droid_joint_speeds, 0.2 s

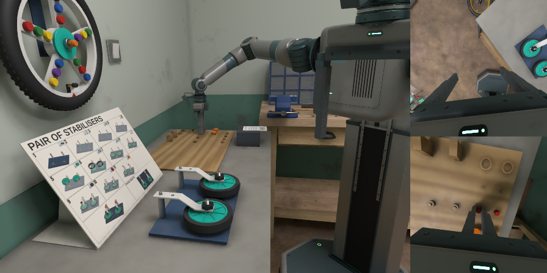R joints 65 107 -96 98 94 -59 34, 265 -743 24, 0 0 -100, -70 -72 0, 16. L joints 107 52 -89 107 104 -100 71, 563 299 304, 0 0 -100, 26 -97 0, 128. Torso joints 679. Base. Camera 978 519 442, -48 -83 -29, -86 51 -4

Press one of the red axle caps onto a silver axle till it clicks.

[0.02, 0.15, 0.31, 0.13, 0.03, -0.34, 0.01, 1.00, 0.00, 0.01, 0.00, 0.00, 0.00, 0.00, 0.00, 0.00, 0.000, 0.000, 0.000, 0.00]
